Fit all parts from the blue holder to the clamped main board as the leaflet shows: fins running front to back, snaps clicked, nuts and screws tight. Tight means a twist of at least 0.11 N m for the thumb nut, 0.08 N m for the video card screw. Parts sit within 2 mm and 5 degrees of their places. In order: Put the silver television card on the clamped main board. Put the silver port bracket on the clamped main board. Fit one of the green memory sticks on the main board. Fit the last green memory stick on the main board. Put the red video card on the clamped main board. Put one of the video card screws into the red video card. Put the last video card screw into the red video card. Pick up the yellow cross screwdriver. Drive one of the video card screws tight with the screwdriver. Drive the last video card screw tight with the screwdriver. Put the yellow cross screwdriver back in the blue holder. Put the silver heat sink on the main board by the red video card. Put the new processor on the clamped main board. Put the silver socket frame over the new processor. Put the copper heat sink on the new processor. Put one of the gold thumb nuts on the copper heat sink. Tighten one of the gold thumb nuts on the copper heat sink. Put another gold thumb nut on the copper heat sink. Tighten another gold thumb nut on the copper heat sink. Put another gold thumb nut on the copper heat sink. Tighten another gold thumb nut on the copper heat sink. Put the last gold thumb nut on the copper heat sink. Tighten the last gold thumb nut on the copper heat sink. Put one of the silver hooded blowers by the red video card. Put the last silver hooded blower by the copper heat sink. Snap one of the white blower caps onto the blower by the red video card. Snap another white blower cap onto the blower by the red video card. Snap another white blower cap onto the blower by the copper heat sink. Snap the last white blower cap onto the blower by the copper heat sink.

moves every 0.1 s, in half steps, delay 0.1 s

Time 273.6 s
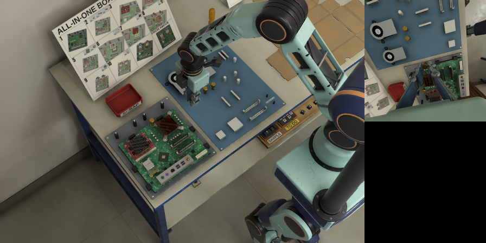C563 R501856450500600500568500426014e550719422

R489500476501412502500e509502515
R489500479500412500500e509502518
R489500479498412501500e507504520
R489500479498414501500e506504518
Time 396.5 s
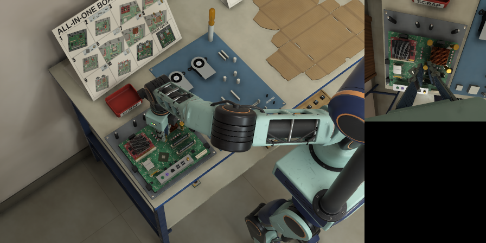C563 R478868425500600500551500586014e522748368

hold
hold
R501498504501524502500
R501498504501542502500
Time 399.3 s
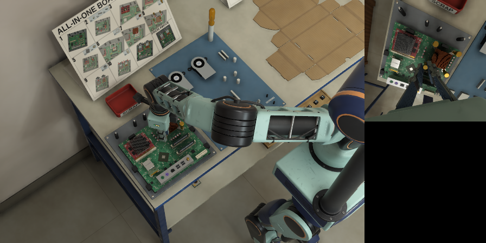C563 R478868425501600500528500596014e522746370

hold
hold
R500498503503510500500
R500498503503516500500
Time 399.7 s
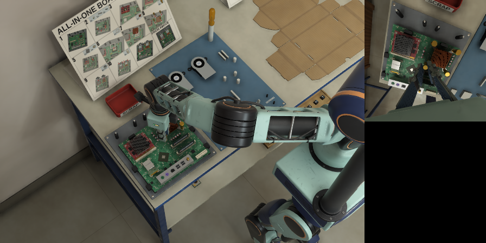C563 R478868425500600500532500595014e522746370

R500498503500512500500
R500498503500506500500
hold
hold
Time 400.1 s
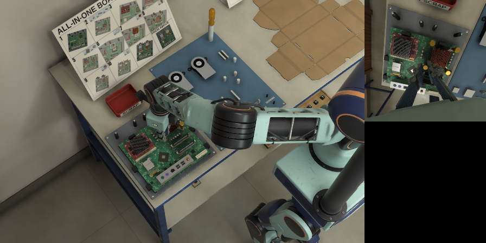C563 R478868425500600500539500592014e522746369

R501498502501502502510
R501498502501502502508
hold
hold
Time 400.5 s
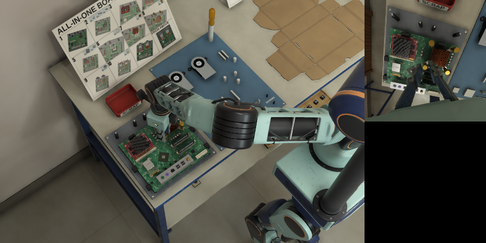C563 R478868425500600501540499592023e523746369

R499490498
R500474500500498500500
R503466510500484500500e507484502
R506470531500462497500
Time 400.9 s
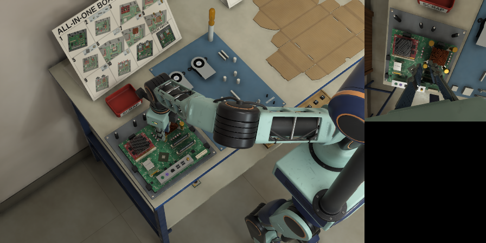C563 R478864425499600501538499593023e524744369

R508482550500440497540
R510492565500422500540
R513498573500414500540
R515500575500410500537
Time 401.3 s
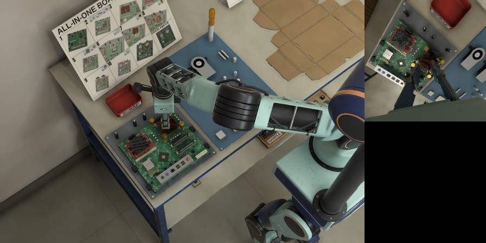C563 R480861437500600501489499599039e524740378

R513500573500410500500
R513498573502408499500
R513498573500408500500e507498571
R513500573500410500500
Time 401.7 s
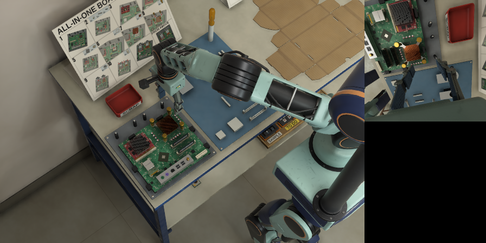C563 R483860453500600500428500570070e525738395

R513502573500410500500
R513500573500410500500
R515500575500408500500
R513500573500410500500
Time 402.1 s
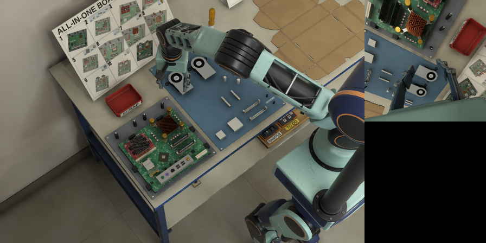C563 R486860469500600499400500508070e527738411

R513504569502416499500
R510512558503428500500
R507528545501442502500
R506546528500464500500e494534532
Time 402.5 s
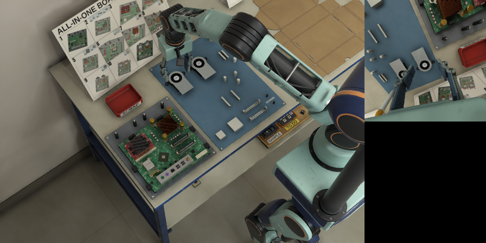C563 R488862483500600499413500450070e531741425

R503546513500484500500
R501534504
R501518502
R500508500501500502500
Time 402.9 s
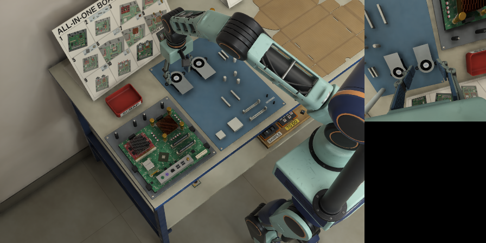C563 R489871486501600499420500440070e529747431

R500504500
hold
R500500500
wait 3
R500510500
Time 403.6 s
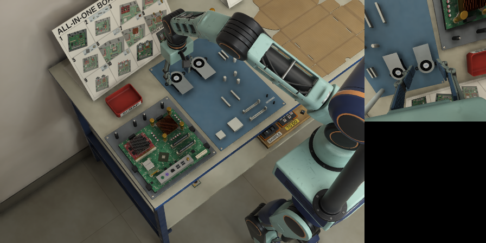C563 R489872486500600499420500440070e529748431

R500520500
R499530498500498497500
R499532498
R499524498
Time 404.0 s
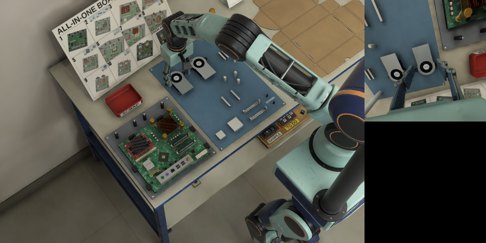C563 R489876486501600499420500440070e528751432

R500512500
R500504500
hold
hold
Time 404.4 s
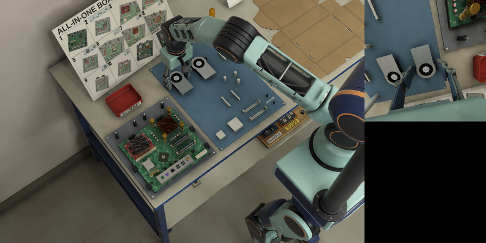C563 R489879486501600499420501439070e528753432

R500500500500500500483
hold
hold
hold
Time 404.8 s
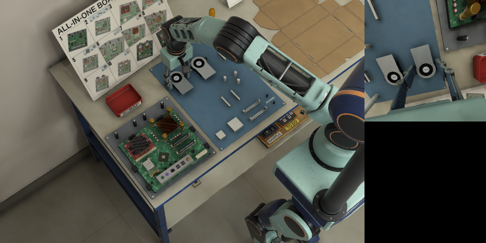C563 R489879486501600499420501439058e528753432

hold
hold
R500482500500500500495
R500460500
R499432498
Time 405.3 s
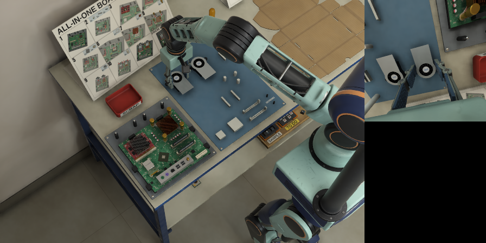C563 R489878486501600499420501439056e528752432

R495418494
R482426476
R465450454
R449476433
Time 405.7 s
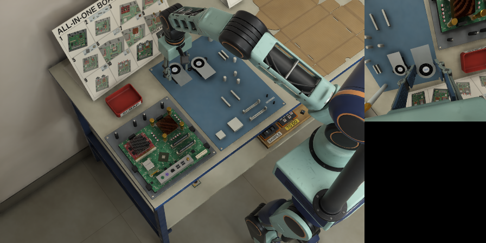C563 R487862484501600499420500439056e531742427

R436490420500500500500e477502447
R432498416e474508447
R434500414e477510450
R434500414e479512453
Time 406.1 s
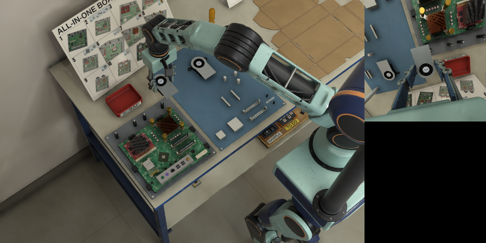C563 R474859468501600500420501440056e526742417

R435500416e480516455
R434500414498500501500e480520457
R437502418e481522459
R439500421
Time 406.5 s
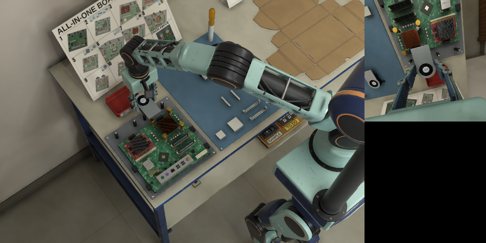C563 R460859449502600500420501440056e522745406

R445502429
R461512449
R477522470
R490520487
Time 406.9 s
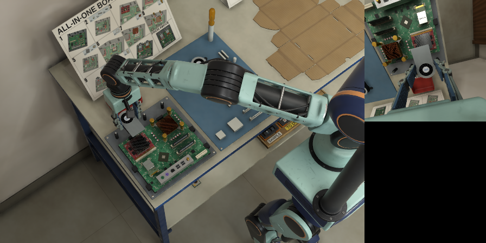C563 R448860434502600500420501440056e518751399

R498512497
R500506500
R501504502
hold
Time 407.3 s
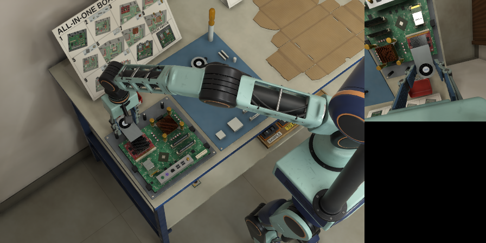C563 R447863432501600500420501440056e517754399

hold
R500500500
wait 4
R500502500
R500504500
R500506500502498499500
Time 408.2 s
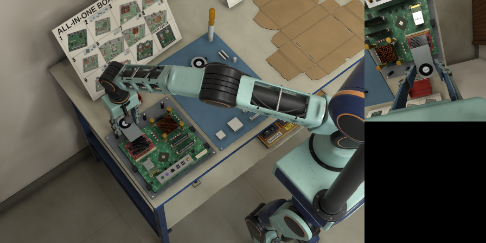C563 R447864433501600500420501440056e517754399

R500508500
R499510498
R500510500
R500508500
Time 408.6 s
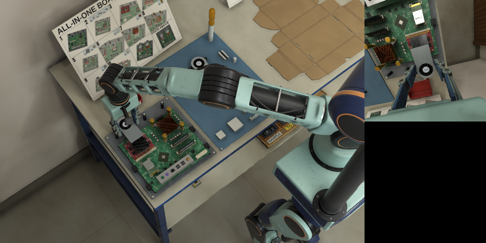C563 R447865433502600500421502439056e516755399

R500508500
R500510500
R500510500
R500510500
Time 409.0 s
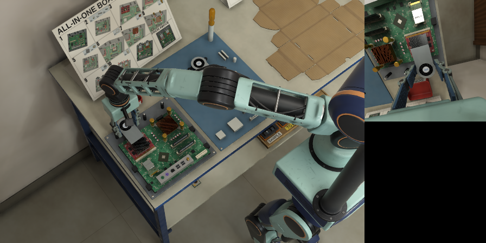C563 R447868433502600500421502439056e516756399

R500510500
R500510500
R500510500
R500510500
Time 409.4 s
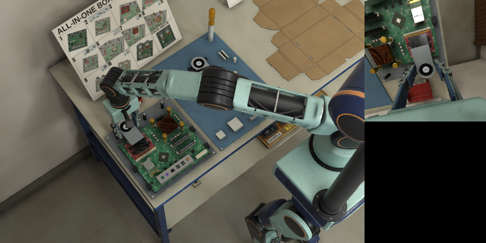C563 R447870433502600500421502439056e515758399

R500510500
R500506500
hold
hold
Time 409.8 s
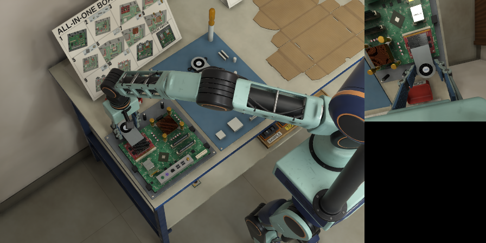C563 R447871433501600500421501439056e515759400

hold
R502502499500500500510
R502502499500500500506
R500500500
hold
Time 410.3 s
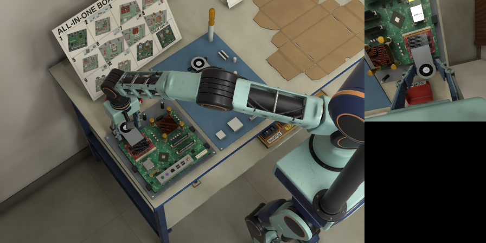C563 R447872432501600500421501439062e515759400

R500496500
R500482500
R501466502
R506454508
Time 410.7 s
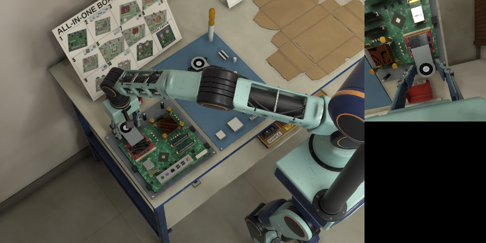C563 R447869433501600500421501439063e515758399

R516452521500500500507
R539468543
R558486566
R566498576500502500500e520468530
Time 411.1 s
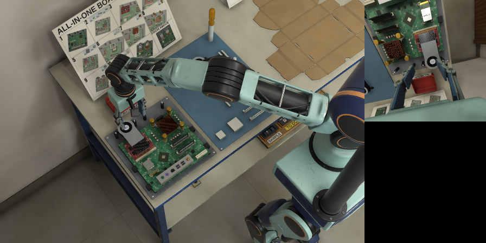C563 R454861439501600500421501439069e519749401

R570500577e520472533
R571500579e521476540
R571498582e523478543
R571500579
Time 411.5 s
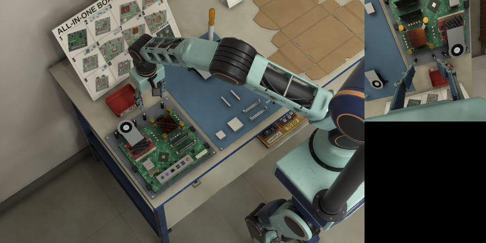C563 R469861456501600500420500440069e524743409

R571500579
R571500579
R572500581
R570500577
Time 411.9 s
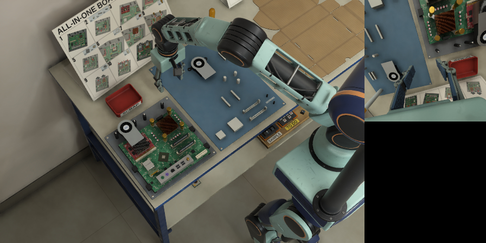C563 R484861474501600500420500440069e529739420

R571500579
R570500577
R569502576e523506546
R561510569e517514542
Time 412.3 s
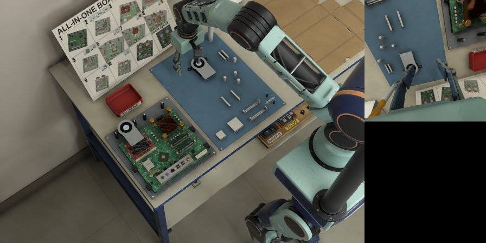C563 R500861491501600500420500439069e536738431

R550524555e512520539
R531538534
R516546518
R505536506500500500500
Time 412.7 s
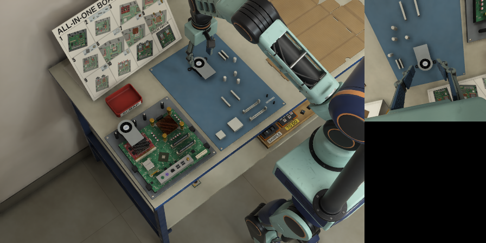C563 R509867501501600499420500440069e539742439

R501522502
R500510500
R500506500
hold
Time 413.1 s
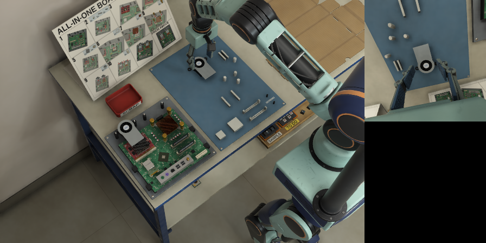C563 R510872502501600499420500440070e538745442

hold
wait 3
R499520498
R499538498
R500536500
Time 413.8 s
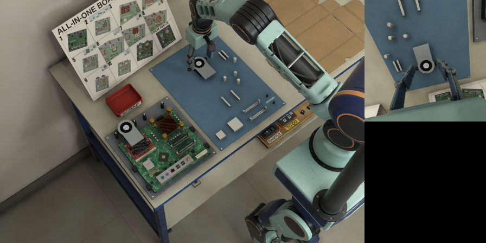C563 R510873502501600499420500440069e538747442

R500522500
R500510500
hold
R500500500
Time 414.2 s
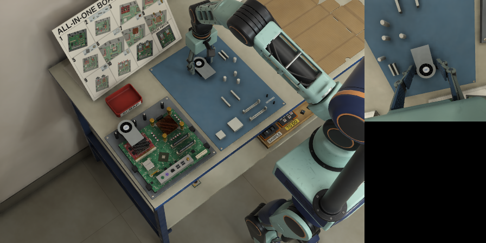C563 R510879501501600499420500440070e537750443

R500500500500500500484
hold
hold
hold
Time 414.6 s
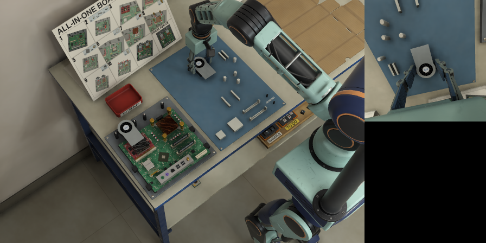C563 R509879501501600499420500440057e537750444

hold
hold
R500484500500500500495
R500462500
R499436498
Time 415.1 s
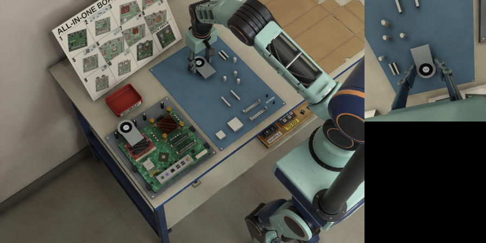C563 R509877502501600499420500440056e537749443

R495422494
R482428476
R469450456
R454474437
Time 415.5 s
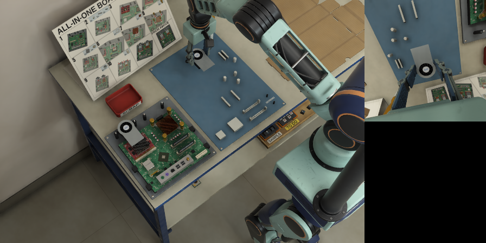C563 R507862498500600499420500440056e539740438

R443490426e474488447
R437498418e472494444
R435500416e474496447
R438500416e477498450
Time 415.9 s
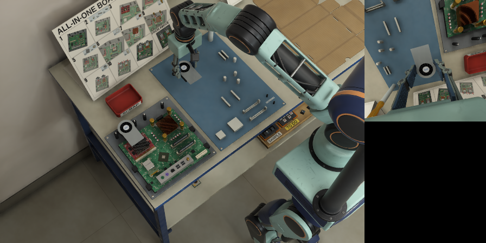C563 R494859481501600500420501440056e535736427

R438500416e479500450
R438500416498500501500e479504450
R438500419
R440500422
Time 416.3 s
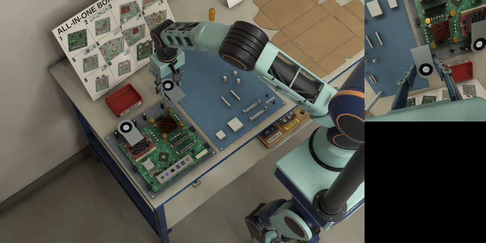C563 R481859463501600499420500440056e530736415

R449502433
R466512453
R480520475
R491520489
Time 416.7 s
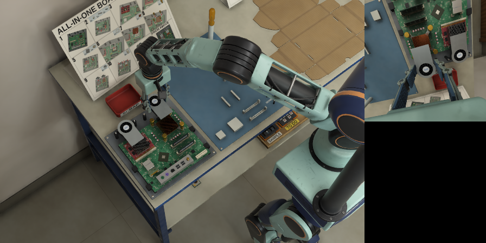C563 R471861451501600500420501440056e526739407

R498512497
R500506500
R500504500
hold
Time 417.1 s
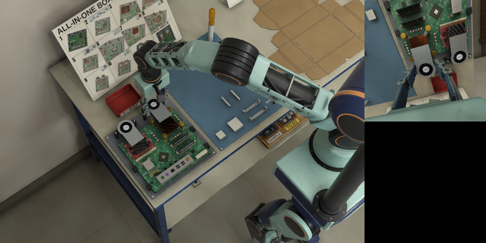C563 R470864450501600499420500440056e525741407

hold
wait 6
R503504500502500499500
R503508500
R500510500
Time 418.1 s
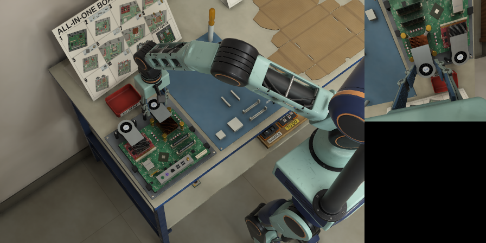C563 R471864450501600500420501440056e524741407

R500510500
R500510500
R500510500
R500512500
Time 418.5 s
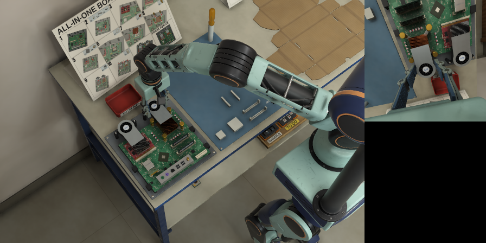C563 R471867450501600500420501440056e524742407

R500512500
R500510500
R500510500
R501510502
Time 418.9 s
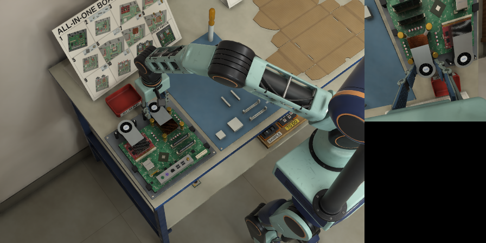C563 R471869450501600500420501440056e523744408

R501512502
R501510502
R500508500
hold
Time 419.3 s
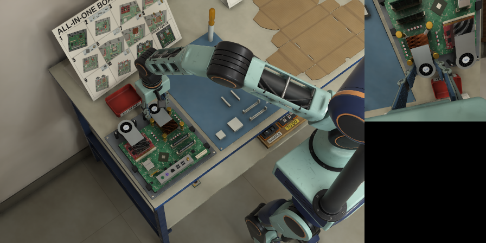C563 R471871450501600500420501439056e522745408

hold
R500502500
R500500500500500500510
R500500500500500500506
hold
